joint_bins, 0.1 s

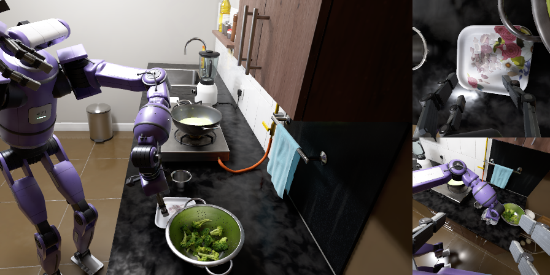R joints 93 79 -3 116 -60 88 13, 449 -110 552, 29 72 -63, 90 -43 -8, 128. L joints 115 47 -102 82 90 -78 116, 643 128 50, 1 29 -96, 83 -53 -15, 87. Torso joints 434. Camera 1224 -440 777, -51 72 -48, 79 61 7

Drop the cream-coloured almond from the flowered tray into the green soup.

128 128 128 128 128 128 128 255 126 131 131 130 125 135 105 94 128
